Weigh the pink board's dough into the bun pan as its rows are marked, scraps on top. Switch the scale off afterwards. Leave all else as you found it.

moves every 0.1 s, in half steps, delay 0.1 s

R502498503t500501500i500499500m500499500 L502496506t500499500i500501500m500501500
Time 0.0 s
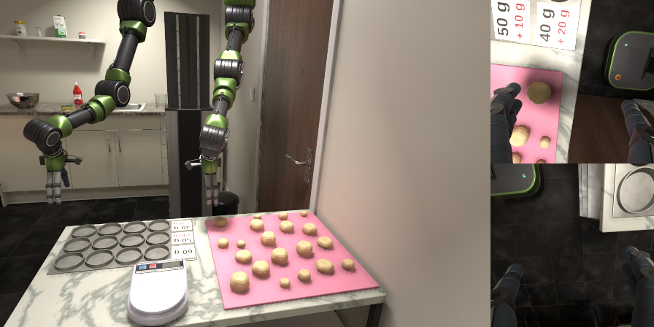C519 R344614497500600500525500403126t500425646i512574647m488574647e372536561 L473615505500600500475500597126t500575645i512426647m488426647e485511560

R501494487491504504500t500509500i500491500m500491500 L511492495495494496500t500491500i500509500m500509500e503508505
R501488463481508511500t500512500i500488500m500488500 L523486477490484492500t500488500i500512500m500512500e509518513
R500480441470514516500t500511500i500489500m500489500 L536480465486474488500t500489500i500511500m500511500e514526520
R503474432464518518500t500510499i500490499m500490499 L542476459482468485500t500489500i500511500m500511500e515524519
R505468431461520518500t500511500i500489500m500489500 L545472459482468485500t500489500i500511500m500511500e514522517
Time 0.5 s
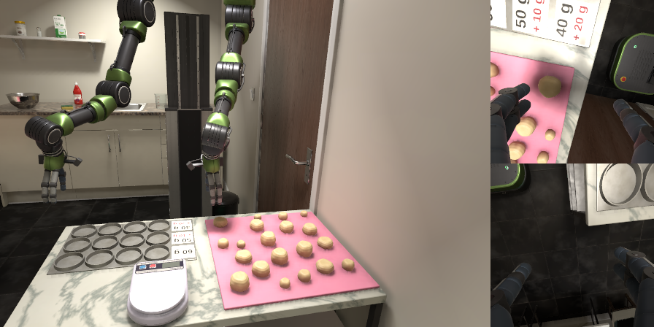C519 R343613490493599489520491402107t500437646i512561647m488561647e372536561 L476613500505600495466507594107t500563646i512438647m488438647e486514562

R508464431462522515500t500511500i500489500m500489500 L544470462482466485500t500489500i500511500m500511500e513518515
R511460436462524515500t500512500i500488500m500488500 L546468465482466485500t500489500i500511500m500511500
R512456440462526512500t500511500i500489500m500489500 L546466468484466487500t500489500i500511500m500511500
R514452444464528511500t500503500i500498500m500498500 L545464471484466487500t500497500i500502500m500502500
R517448447464530508500t500515498i500489499m500489499 L545462473483464490500t500486498i500511499m500511499
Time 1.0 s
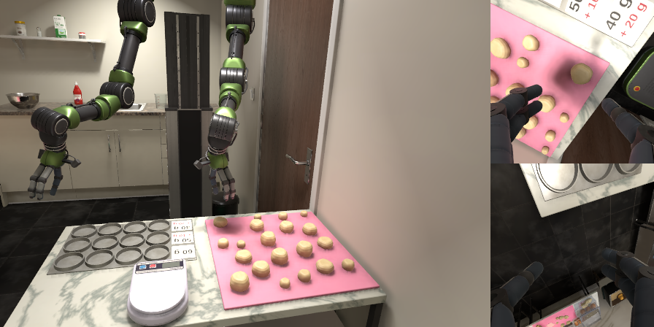C519 R344605475479591466506466406074t500454646i512545647m488545647e375537562 L486607491518597486446522581075t500547646i512455647m488455647e489519566

R520446452465532505500t500502500i500498500m500498500 L547462479483464490500t500499500i500501500m500501500
R522444458466532504500t500515498i500488499m500488499 L546458482483464490500t500486498i500511499m500511499
R524442464467532501500t500497500i500501500m500501500 L544458486486464490500t500502500i500500501m500500501
R524440468467532501500t500497500 L544456489484464491500i500499500m500499500
R528440473467534499500 L543456495485462493500i500497500m500497500
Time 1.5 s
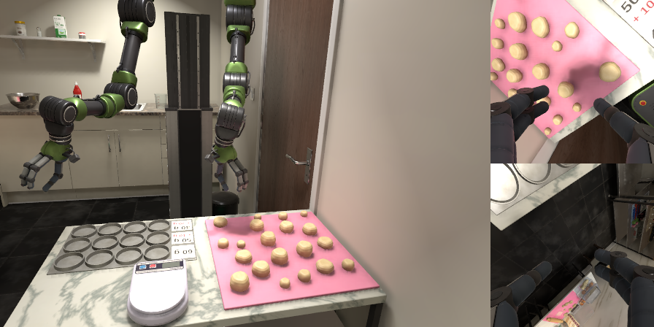C519 R348594465465580451487444418058t500463645i512538646m488538646e378538564 L495598486529594481429535561060t500538645i512461647m488461647e492524571

R528440478469536497500 L542454497485462493500
R532440483471536493500 L542452500487462495500
R532440487471536491500 L541452503485462496500
R536442492473536490500 L541450506486462498500
R537442496473536490500 L539450510486462498500
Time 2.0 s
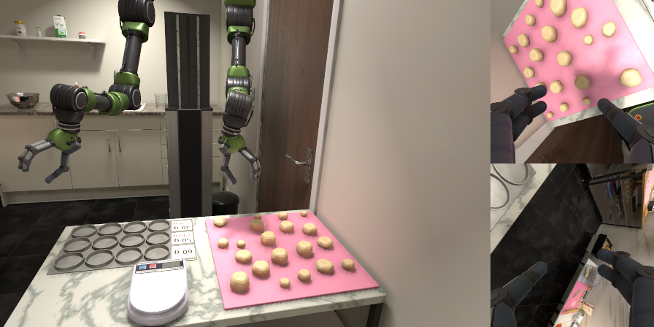C519 R354581460454570445466429439065t500458645i512541646m488541646e381539565 L504589485538590481417543535066t500542645i512459647m488459647e494528575

R538444502474536487500 L536448514484464499500
R538444505475536486500 L534450518486462500500
R541446510476536483500 L534450520486462500500
R544448513477536482500 L532450521487462502500
R546450517479536478500 L530448525487464502500
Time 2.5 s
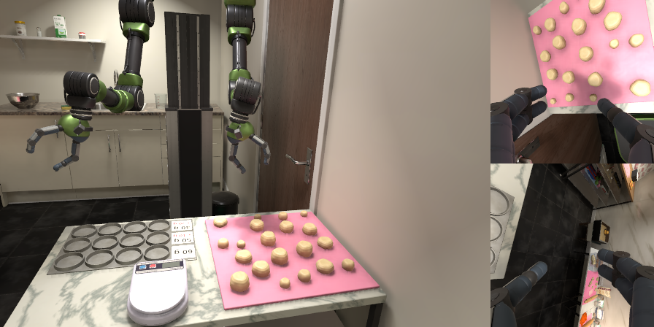C519 R361570460446565446445424464065t500458645i512541646m488541646e384541568 L512578487543588483411545507066t500542645i512459647m488459647e496532581

R547450518481536477500 L530448528485462503500
R548452523481534477500 L529448531485462503500
R551454528483534475500 L526448533486462505500
R553454531484534474500 L522448536485464506500
R555456533485534472500 L521448537485464506500
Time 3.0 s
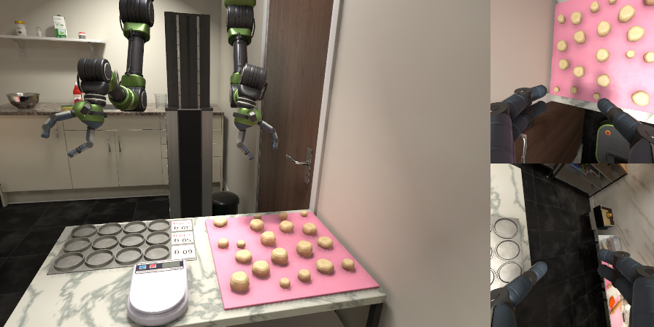C519 R372560464444567452427432491065t500458645i512541646m488541646e387542570 L518568493545588486412541478066t500542645i512459647m488459647e498536587

R556458534487534470500 L520450539486464508500
R558460537488532469500 L517448542486464508500
R560460541490532468500 L515450543485464510500
R561460542491530467500 L514448544484464511500
R564462546492530464500 L511448546484464511500
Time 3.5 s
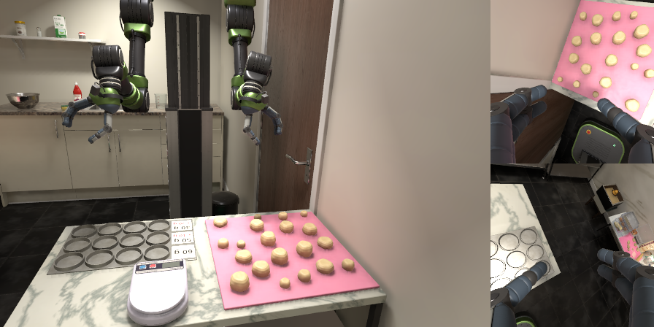C519 R384551471448575458415450516065t500458645i512541646m488541646e389543572 L521557501543589487419532451066t500542645i512459647m488459647e499539593

R563462548494530463500 L507448549484464511500
R566462552496528463500 L507450551484466511500
R567462553498528462500 L505450553485466513500
R568462555500526461500 L502450552483466514500
R569462557501526460500 L501450553484468516500
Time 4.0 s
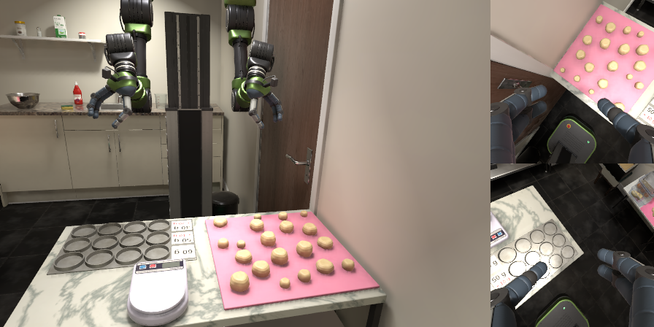C519 R398544481461585465410475536065t500458645i512541646m488541646e391544575 L523546511537592487432518429066t500542645i512459647m488459647e500542599

R571462560501524460500 L499448554483468517500
R571462563503522459500 L496450557483468517500
R557470553504516468500 L495460545485474513500
R533480533503510480500 L496476529
R513490515501504492500
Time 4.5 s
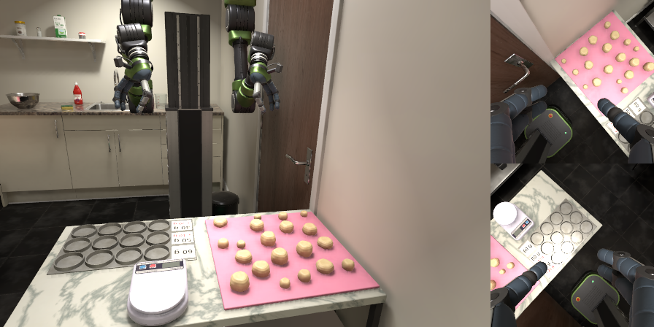C519 R413537493481594470413498550065t500458645i512541646m488541646e393545578 L523537521530594483448501415066t500542645i512459647m488459647e500544605

hold
hold
hold
hold
hold
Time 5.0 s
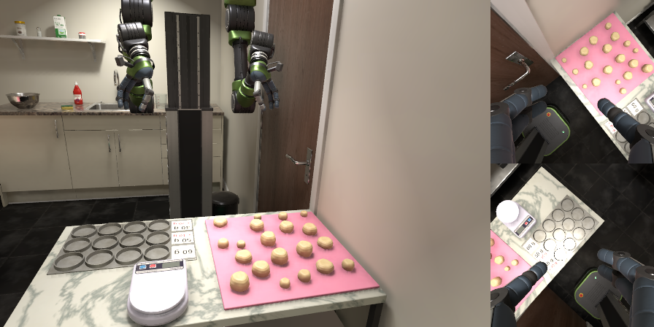C519 R414536493482594471414500551065t500458645i512541646m488541646e393545578 L523536521530594483449500414066t500542645i512459647m488459647e500545606

R499498506 L499496506
R499498506 L499496506
L499498506
hold
hold
L500498503 B502499500
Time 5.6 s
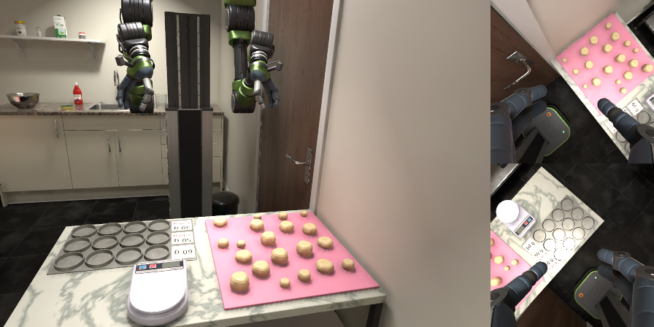C519 R414536494482594471414500551065t500458645i512541646m488541646e393545578 L522536522530594483449500414066t500542645i512459647m488459647e500545606

B509498499
B519496499
B529493498
B537490497
R498504490 B543489497
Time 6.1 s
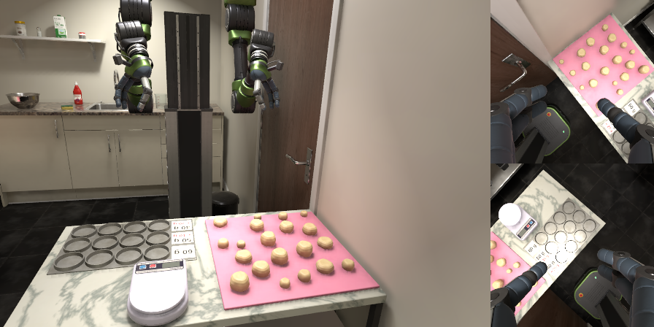C519 R413535488482594470414500551065t500458645i512541646m488541646e393545571 L522535516530594482449500414066t500542645i512459647m488459647e500545598

B548488497
B551487496
B551487496
B549488496
B546488497
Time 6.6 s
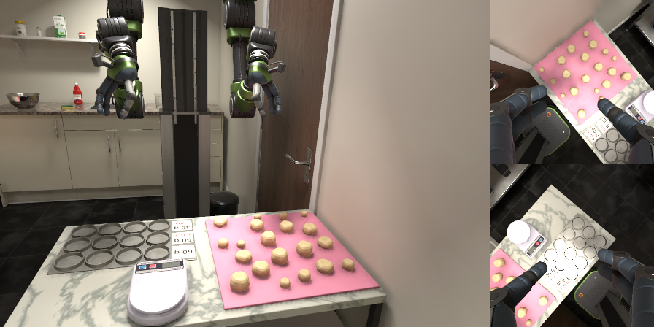C519 R411536459482594471415500552065t500458645i512541646m488541646e392545545 L520536486529594482448500415066t500542645i512459647m488459647e499545571

B542490497
B535491497
B526494498
B517496499
B508498499
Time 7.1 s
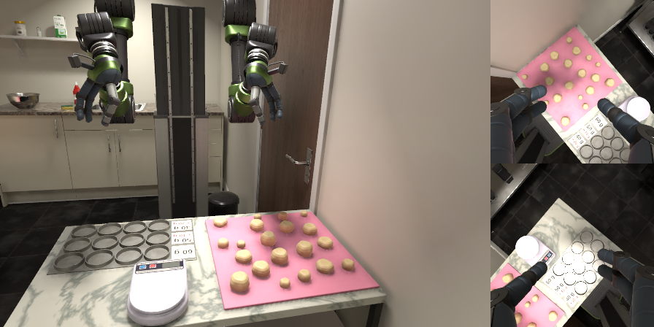C519 R409537438482594472415500553065t500458645i512541646m488541646e391545524 L519536463529594482447501415066t500542645i512459647m488459647e499545549

hold
hold
hold
hold
hold
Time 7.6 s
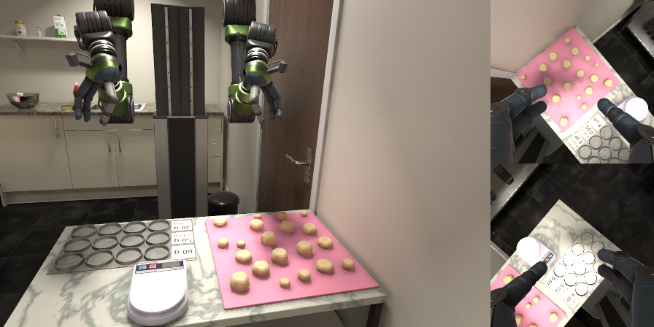C519 R409536438482594471415500553065t500458645i512541646m488541646e391545522 L518535463529594482447500415066t500542645i512459647m488459647e498545547

hold
hold
hold
hold
R499500506 L499500506
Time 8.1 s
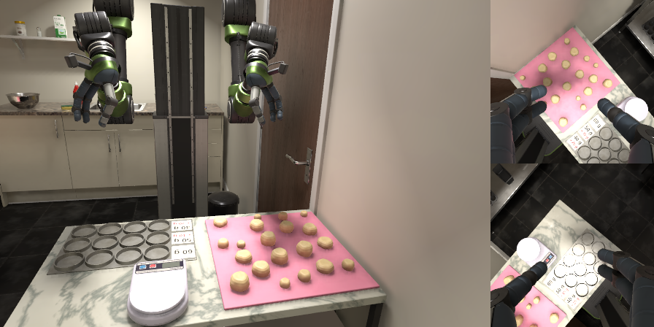C519 R409536436482594472415500553065t500458645i512541646m488541646e391545522 L518536461529594482447500416066t500542645i512459647m488459647e498545546

R501508502e500508497 L501508502e500508497
R500520500e500520497 L500520500e500520497
R500532500e502534496 L500534500e500534497
R498544501e500544497 L498544501e500544497
R500556503e500552503 L500556503e500552503
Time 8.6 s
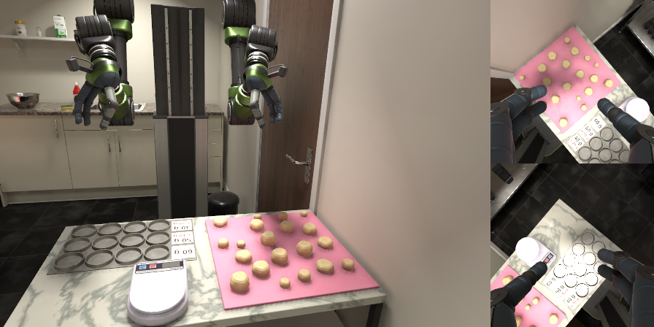C519 R409539437482594471415500553065t500458645i512541646m488541646e391547522 L519539462529594482447500415066t500542645i512459647m488459647e498547547

R500564503e497556507 L500562503e499556506
R500560503e500556503 L500560503e500556503
R500558503e500556503 L500558503e500556503
R500552503e500554497 L500552503e500554497
R500556503e500554500 L500556503e500554500
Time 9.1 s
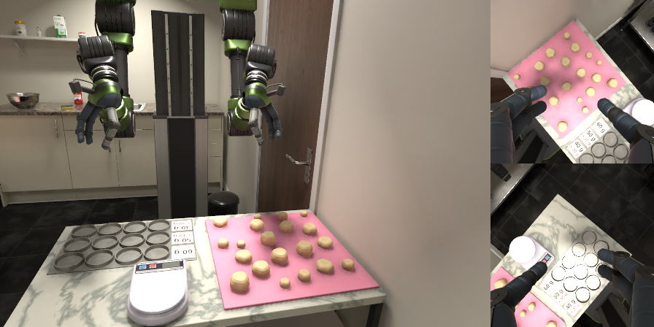C519 R409552437482594471415500553065t500458645i512541646m488541646e391559523 L519551462529594482447500415066t500542645i512459647m488459647e498559548

R500552503e500554497 L500552503e500554497
R500554503e500554497 L500552503e500554497
R500552503e500554497 L500552503e500554497
R500554503e500554497 L500554503e500554497
R500554503e500554497 L500554503e500554497
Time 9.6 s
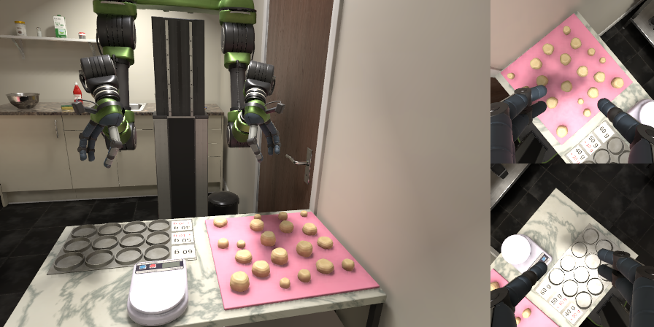C519 R409563437482594471415500553065t500458645i512541646m488541646e391570523 L519563462529594482447500416066t500542645i512459647m488459647e498571548

R500554503e500554497 L500554503e500554497
R500552503e500554497 L498552501e500554497
R500552503e500554497 L498552501e500554497
R498554501e500554497 L498554501e500554497
R498554501e500554497 L501554502e500554497
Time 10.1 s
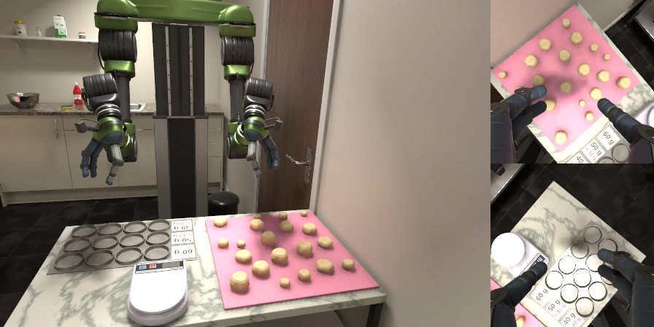C519 R409575437482594471415500553065t500458645i512541646m488541646e391582523 L518575462529594482447500416066t500542645i512459647m488459647e498582548

R500552503e500554497 L501552502e500554497
R500548503e501552494 L500548503e501552494
R501540502e503550490 L500540503e503550490
R501530502e502540489 L500530503e503540490
hold
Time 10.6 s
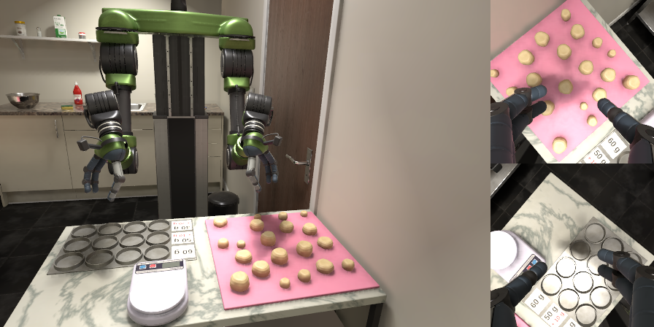C519 R409586437482594471415500553065t500458645i512541646m488541646e391593523 L518585462529594482447500416066t500542645i512459647m488459647e498593547

hold
L500502503
hold
hold
hold
